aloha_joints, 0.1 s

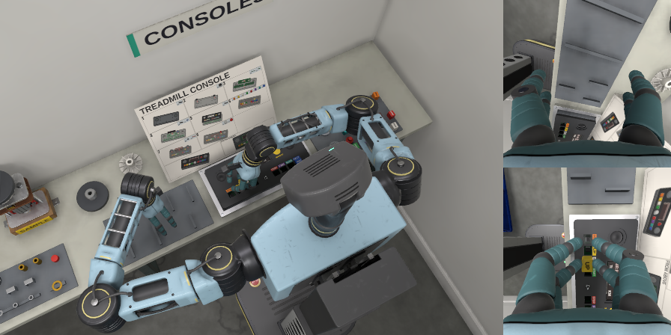R joints 63 20 -80 112 68 -78 88, 346 81 124, -1 37 -93, 100 1 -1, 12, tips 19 -14 131, 19 14 131, -19 15 131, -19 -15 131. L joints 69 87 -79 125 -97 83 55, 367 344 130, 0 0 -100, 96 28 0, 112, tips 19 66 131, 19 -66 131, -19 -66 131, -19 66 131. Torso joints 676. Base. Camera -118 263 1435, 34 -17 -92, -45 -89 0
[1.199, 1.514, -1.371, 2.185, -1.691, 1.444, 0.964, 1.00, 0.019, 0.066, 0.131, 0.019, -0.066, 0.131, -0.019, -0.066, 0.131, -0.019, 0.066, 0.131, 1.103, 0.344, -1.389, 1.962, 1.184, -1.368, 1.530, 0.11, 0.019, -0.014, 0.131, 0.019, 0.014, 0.131, -0.019, 0.015, 0.131, -0.019, -0.015, 0.131, 0.676, 0.000, 0.000, 0.000]

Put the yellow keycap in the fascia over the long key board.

[1.199, 1.514, -1.371, 2.186, -1.690, 1.444, 0.965, 1.00, 0.019, 0.066, 0.131, 0.019, -0.066, 0.132, -0.019, -0.066, 0.132, -0.019, 0.065, 0.132, 1.055, 0.315, -1.436, 1.905, 1.116, -1.310, 1.516, 0.11, 0.019, -0.014, 0.131, 0.019, 0.015, 0.131, -0.019, 0.008, 0.129, -0.019, -0.007, 0.129, 0.676, 0.000, 0.000, 0.000]
